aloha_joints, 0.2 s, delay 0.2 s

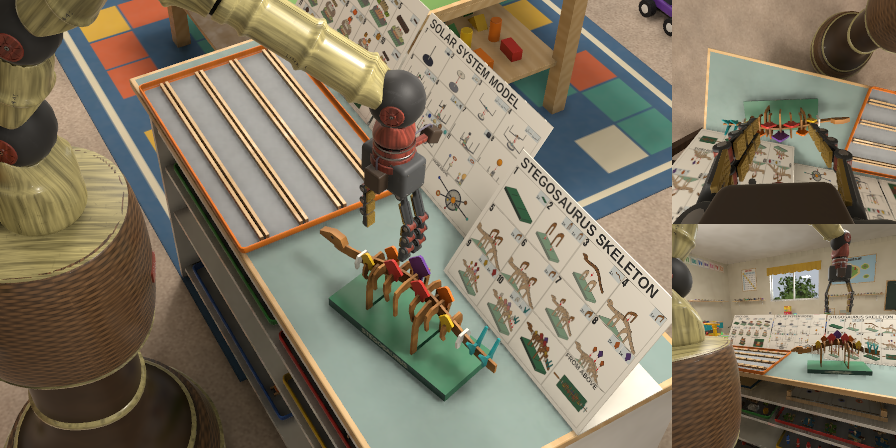R joints 18 18 25 78 0 59 124, 629 -194 316, -1 0 -100, -62 78 0, 80. Torso joints 249. Camera 462 -1217 1466, 5 67 -74, 100 -9 -1
[0.313, 0.306, 0.430, 1.369, -0.003, 1.037, 2.157, 0.60, 0.249]

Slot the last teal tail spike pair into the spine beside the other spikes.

done
